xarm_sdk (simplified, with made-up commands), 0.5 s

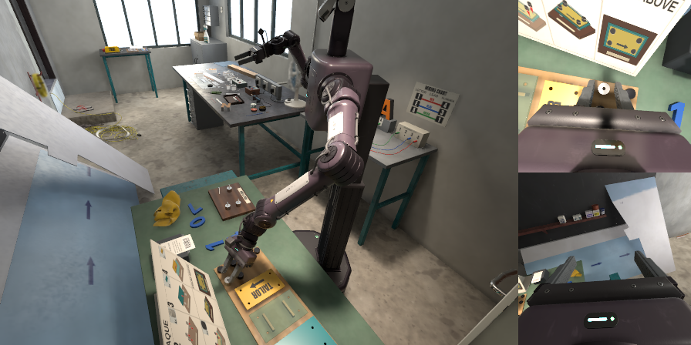R 451 -310 589, 93 23 -29, 23 -97 -2, 110. L 436 534 59, 44 36 -82, 64 -77 0, 37. Base. Camera 334 1091 878, 0 -82 -57, -100 -2 2
right.set_servo_cartesian([451.4, -310.0, 588.5, -176.2, -72.8, 9.7])
right.set_gripper_position(850)
left.set_servo_cartesian([435.9, 533.9, 59.2, 179.8, -34.7, 39.9])
left.set_gripper_position(283)
base.move(0.0, 0.0, 0.0)

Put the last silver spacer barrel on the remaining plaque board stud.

right.set_servo_cartesian([451.0, -310.8, 588.2, -175.9, -72.8, 9.5])
left.set_servo_cartesian([435.5, 532.7, 51.4, 179.9, -34.8, 39.9])
base.move(0.0, -0.1, 0.0)
